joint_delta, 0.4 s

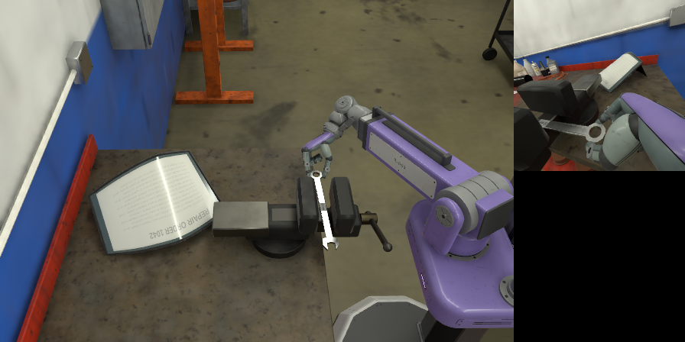R joints 62 82 16 55 -102 -45, 383 -271 104, -2 75 -66, 100 3 0, 12, tips 16 24 122, 17 69 123, 7 32 71, -8 29 65, -17 31 57. Torso joints 696. Camera 564 708 1165, 0 -68 -73, -100 1 -1

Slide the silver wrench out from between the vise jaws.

R506514507448565446488t502523492i502476494r500501498l501500501
